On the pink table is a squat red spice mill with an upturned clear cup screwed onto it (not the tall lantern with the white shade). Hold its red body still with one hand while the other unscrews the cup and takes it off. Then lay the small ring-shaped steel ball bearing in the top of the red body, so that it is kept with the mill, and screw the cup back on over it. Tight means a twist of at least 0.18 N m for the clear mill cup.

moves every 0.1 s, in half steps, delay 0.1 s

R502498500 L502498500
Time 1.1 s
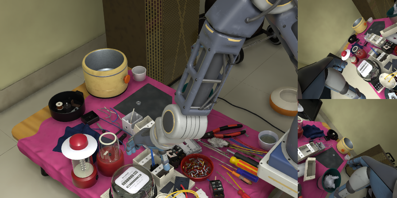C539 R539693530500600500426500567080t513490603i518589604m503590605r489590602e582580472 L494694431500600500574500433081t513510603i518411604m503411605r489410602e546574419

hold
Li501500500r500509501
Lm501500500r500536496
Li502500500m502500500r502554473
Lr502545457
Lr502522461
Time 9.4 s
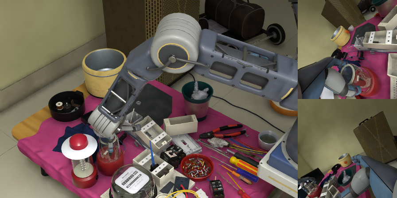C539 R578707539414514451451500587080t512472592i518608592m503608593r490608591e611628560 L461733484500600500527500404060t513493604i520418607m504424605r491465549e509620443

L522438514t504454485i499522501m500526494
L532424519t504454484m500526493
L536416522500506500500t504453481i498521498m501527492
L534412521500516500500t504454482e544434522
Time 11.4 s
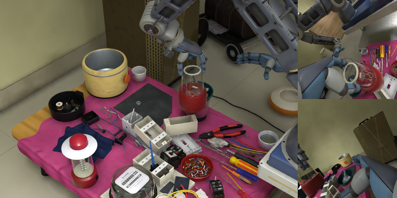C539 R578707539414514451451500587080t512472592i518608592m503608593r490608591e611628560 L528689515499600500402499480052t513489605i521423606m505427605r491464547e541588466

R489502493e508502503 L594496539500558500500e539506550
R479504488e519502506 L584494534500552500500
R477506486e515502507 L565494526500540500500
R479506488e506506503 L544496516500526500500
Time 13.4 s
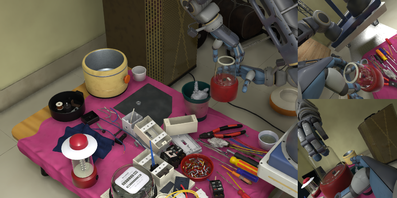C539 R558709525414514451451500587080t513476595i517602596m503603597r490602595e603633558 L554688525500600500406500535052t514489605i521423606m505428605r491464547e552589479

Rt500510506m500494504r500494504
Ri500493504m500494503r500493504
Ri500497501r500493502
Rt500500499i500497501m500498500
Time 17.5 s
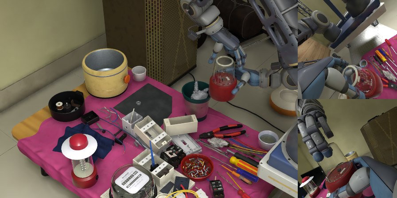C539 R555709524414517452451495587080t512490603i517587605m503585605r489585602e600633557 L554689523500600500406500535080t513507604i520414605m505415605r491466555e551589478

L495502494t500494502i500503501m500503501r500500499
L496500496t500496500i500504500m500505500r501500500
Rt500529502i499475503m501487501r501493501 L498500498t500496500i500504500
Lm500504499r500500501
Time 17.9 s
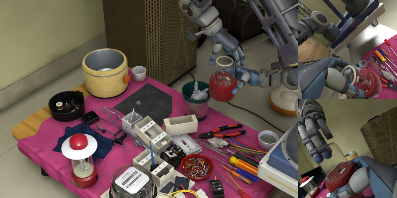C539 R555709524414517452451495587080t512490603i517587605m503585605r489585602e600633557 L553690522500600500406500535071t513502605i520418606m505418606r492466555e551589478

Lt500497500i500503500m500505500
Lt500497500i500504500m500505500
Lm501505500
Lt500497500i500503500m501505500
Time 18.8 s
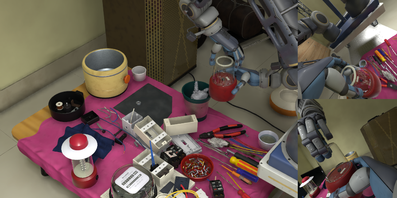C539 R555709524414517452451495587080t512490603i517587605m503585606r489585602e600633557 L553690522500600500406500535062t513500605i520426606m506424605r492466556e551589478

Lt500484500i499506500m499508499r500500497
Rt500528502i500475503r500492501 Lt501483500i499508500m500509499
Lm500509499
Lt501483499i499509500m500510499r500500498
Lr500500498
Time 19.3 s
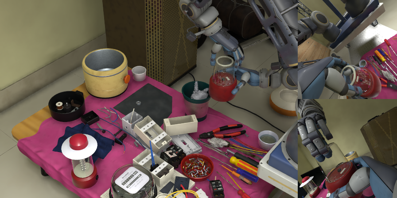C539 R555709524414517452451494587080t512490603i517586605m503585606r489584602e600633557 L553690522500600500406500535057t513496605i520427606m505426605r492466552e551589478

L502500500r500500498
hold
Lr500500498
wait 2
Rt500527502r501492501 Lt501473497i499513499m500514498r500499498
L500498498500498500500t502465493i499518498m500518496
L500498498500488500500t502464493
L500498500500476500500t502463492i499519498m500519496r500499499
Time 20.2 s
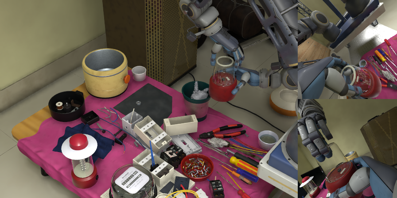C539 R555709524414517452451495587080t512490603i517586605m503585606r489584602e600633557 L553690522500600500406500535056t512496605i520427606m505426605r492465548e551589478

L500498500500460500500
L502498500500446500500t506464493i497519498r500499499
L502498500500430500500
L500498500502416500500t510464493m499520496
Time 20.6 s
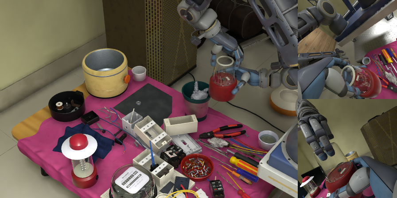C539 R555709524414517452450495587080t512490603i517586605m503585606r489584602e600633557 L553690522500600500400500508055t507495604i522428606m506426605r492464547e550587474

L500498498502410500500e512466459
L500498498500408500500
L500498500500410500500
L500498500500412500500
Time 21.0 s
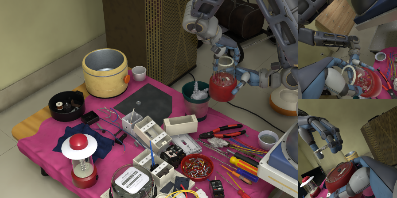C539 R555709524414517452451495587080t511490603i517586605m503585606r489584602e600633557 L553690523500600500415500447056t514496605i520428606m505427605r492464547e552580466

L502498498500424502500
L500498498500438502500
L500498500500444500500
L502498500500448500500
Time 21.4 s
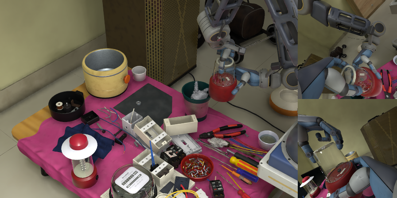C539 R555709524414517452451494587080t511490603i517586605m503585606r489584602e600633557 L553690522500600500457500410056t514496605i520427606m505427605r492464547e554575458

L502498498500452500500t502463492m500518496e535486507
L502498498500454500500
L502498500500454500500e572486533
L500498500500452500500
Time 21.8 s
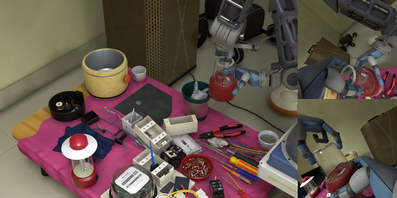C539 R555709524414517452451494587080t511490603i517586605m503585606r489584602e600633557 L553690522500600500491500400056t514495605i520427606m505427605r492464547e561572459

Rt502527502r500491501 L500496502500450502500
L500496500500450502500
L500498500500452502500t501464493
L500498500500460500500
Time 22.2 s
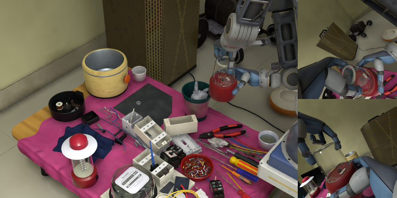C539 R555709524414517452451494587080t511490603i517586605m503585606r489584602e600633557 L553690522500600500527500404056t514495605i520427606m505426605r492464547e575570464

L500498502500466500500
Rt503527502 L500498502500468502500
L502498502500470502500
L502496502500470502500
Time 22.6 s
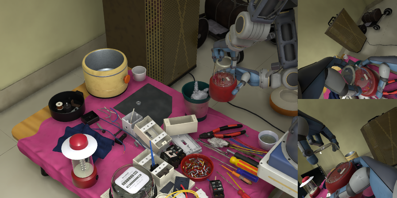C539 R555709524414517452451494587080t511490603i517586605m503585606r489584602e600633557 L553690522500600500552499414056t513495605i520427606m505426605r492464547e591572471

L500498502500468502500
L500498502500466500500
L500496502500468500500
R500496498 L500492502502480502500
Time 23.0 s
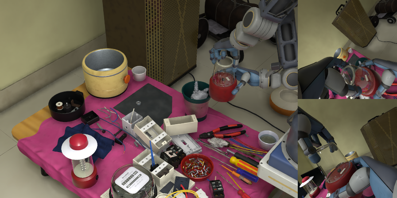C539 R555710524414517452451494587080t511490603i517586605m503585606r489584602e600633557 L553690522501600499570499429056t513495605i520427606m505426605r492464547e606576475

L502488500
L500486500
L500484500e505496491
hold
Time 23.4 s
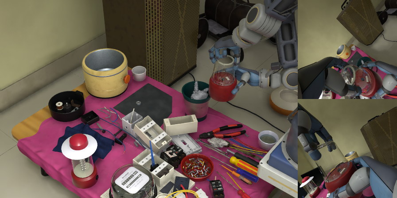C539 R555709524414517452451494587080t513490603i517586605m503585606r489584602e600633557 L553688522500600500576500436056t513495605i520427606m505426605r492464547e611576475

hold
L500498500
hold
L500494500500502500500
L498486500500510500500
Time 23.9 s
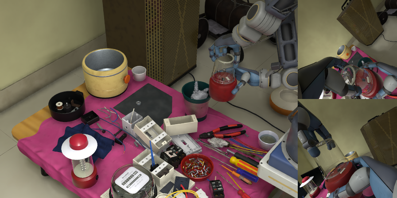C539 R555709524414517452451495587080t513490603i517586605m503585606r489584602e600633557 L553687522500600500576500435056t513495605i520427606m505426605r492464547e612576475

L496480502500518500500
Rt499527502r501491501 L491476507500526500500
L483476514500532500500
L474482521500536500500
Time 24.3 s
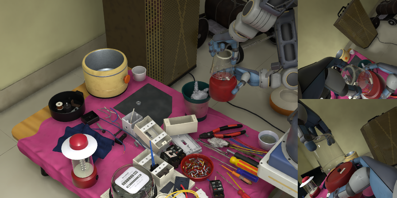C539 R555709524414517452451494587080t513489603i517586605m503584606r489584602e600633557 L551683524500600500566500425056t513495605i520427606m505426605r492464547e606573471

L469488527500538500500
L467494529500538500500
L465498530500538500500
L463500530502538500500
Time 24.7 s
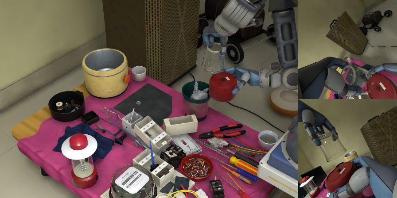C539 R555709524414517452451495587080t513489603i517586605m503585606r489584602e600633557 L545681530500600499542500409056t513495605i520427606m505426605r492464547e589570468

Rt498527502 L463504530502536500500
L463512532500534500500
L459524534500528500500
L452544541500516500500
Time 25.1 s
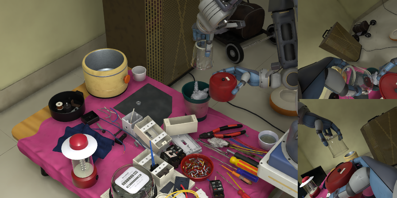C539 R555709524414517452451495587080t512490603i517586605m503585606r489584602e600633557 L537683537500600500518500402056t513495605i520427606m505426605r492464547e576574472

L444562546
L443572548
L443576548
L445576548
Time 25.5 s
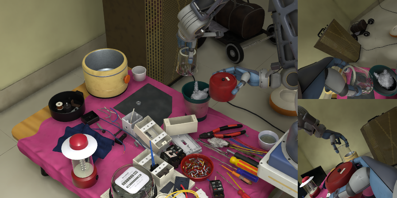C539 R555709524414517452451495587080t512490603i517586605m503585606r489584602e600633557 L525697547500600500513500401056t513495605i520427606m505426605r492464547e567586485

L446578546
L452582541
L457586536e464594544
L463592530
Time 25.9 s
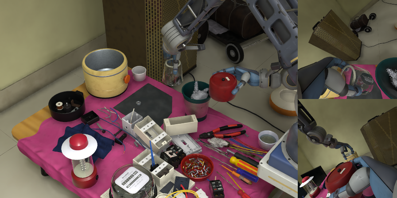C539 R555709524414517452451495587080t512490603i517586605m503585606r489584602e600633557 L514715556500600500513500401056t513495605i520427606m505426605r492464547e557604496

L472594525
L482586518
L487576511
L492564505
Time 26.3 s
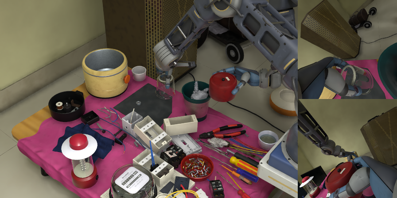C539 R555709524414517452451495587080t512490603i517586605m503585606r489584602e600633557 L508735561500600500513500401056t513495605i520427606m505426605r492464547e550624502

L498554502
L500538500
L502526498t501476497i498513499m501512498
Lt500494500i500503500m500503500
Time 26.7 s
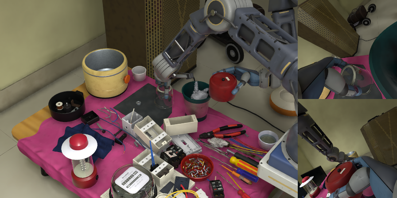C539 R555709524414517452451495587080t512490603i517586605m503585606r489584602e600633557 L508745562500600500514500401056t513495605i520427606m505426605r492464547e548634504

L500500500t500501500i500498500m500499500
Lt500503500i500496500m500496500
Lt500506500i500493500m500493500r500500501
Lt500511499i500490500m500488500r500501504
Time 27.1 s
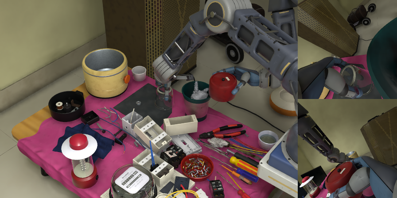C539 R555709524414517452451494587080t512490603i517586605m503585606r489584602e600633557 L508746562500600500514500401062t512499605i520424606m505423605r492464547e548636504

Lt500508500m500492500r500502505
Lr500502506
hold
Lr500500503
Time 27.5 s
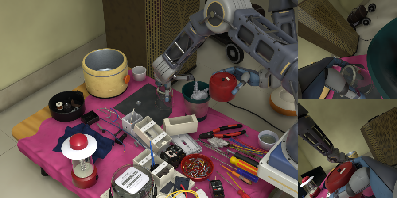C539 R555709524414517452451495587080t512490603i517586605m503585606r489584602e600633557 L508746562500600500514500401080t512508604i520415606m505414605r492466553e548636504

Lr500500502
hold
Lt500499501
L500492500
L500474500
L498456498500502500500
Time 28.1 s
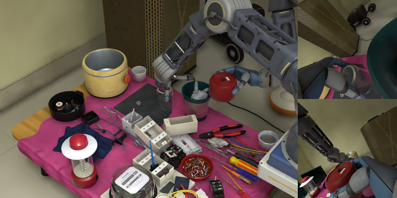C539 R555709524414517452451495587080t512490603i517586605m503585606r489584602e600633557 L508746562500600500514500401080t512507604i520415606m505414605r492466555e548635504

L488446499
L470450499500504500500
L442468502500510500500
L418486502500514500500
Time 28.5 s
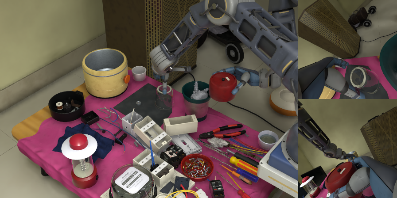C539 R555709524414517452451494587080t512490603i517586605m503585606r489584602e600633557 L505736562500600500512500401079t512506605i520415606m505414605r492466555e547629502

L410500503500516500500
L420508502500516500500
L446520499500514500500
L470522499500510500500
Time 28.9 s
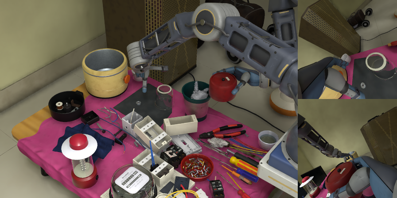C539 R555709524414517452451495587080t512490603i517586605m503585606r489584602e600633557 L487736563500600500501500400079t512506605i520415606m505414605r492466555e538642499

L488514501
hold
hold
hold
